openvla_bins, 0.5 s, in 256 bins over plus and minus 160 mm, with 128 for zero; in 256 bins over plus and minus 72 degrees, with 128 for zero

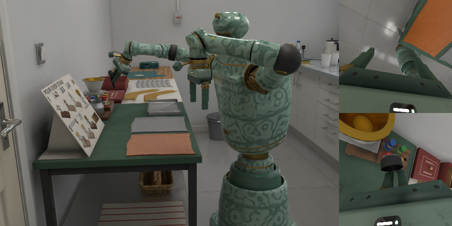R -308 -187 1916, -53 73 44, -47 -68 56, 12. L 103 -38 1225, 2 97 26, -26 -24 93, 110. Base. Camera 492, -2 -97 -25

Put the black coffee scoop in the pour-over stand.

79 140 204 81 151 150 0 128 128 128 128 128 128 255 128 128 128
